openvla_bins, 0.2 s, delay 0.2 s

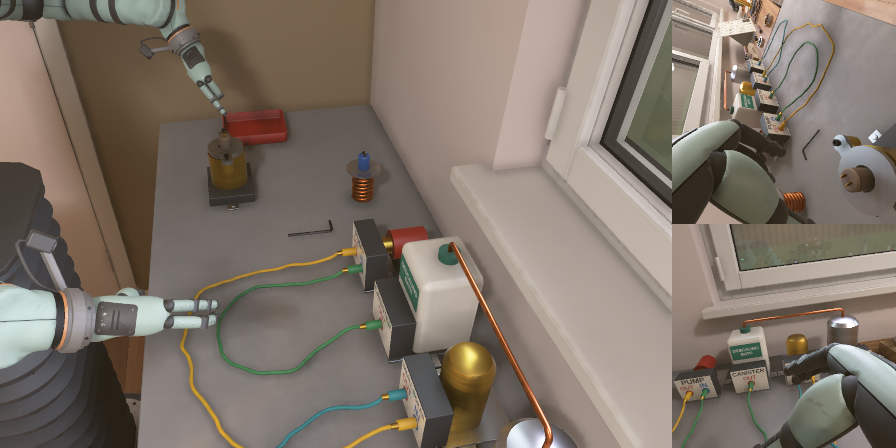R -195 95 683, 21 0 98, 97 15 -20, 81, tips 13 -10 103, 18 89 104, 3 90 105. L -243 -253 1157, 36 60 72, -43 -57 70, 55, tips 13 8 104, 16 -84 106, 5 -35 65. Base. Camera 751, 1 -78 -63

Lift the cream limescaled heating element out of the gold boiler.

128 128 128 128 128 128 255 128 128 128 128 128 128 128 128 128 128 130 127 130 134 138 164 128 123 129 128 136 128 128 128 128 128 128 128
